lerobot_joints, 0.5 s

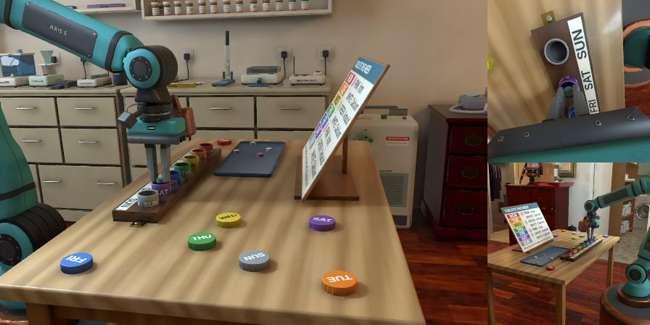R joints 23 -20 133 0 67 -93, 400 -142 819, 0 0 -100, -94 34 0, 17. Camera 489 -1068 1091, 9 96 -26, 99 -10 -3
{"j1.pos": 22.7, "j2.pos": -19.6, "j3.pos": 132.6, "j4.pos": 0.0, "j5.pos": 67.0, "j6.pos": -92.7, "grip.pos": 15}

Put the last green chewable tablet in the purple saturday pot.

{"j1.pos": 22.6, "j2.pos": -19.5, "j3.pos": 132.8, "j4.pos": 0.0, "j5.pos": 66.6, "j6.pos": -92.7, "grip.pos": 24}
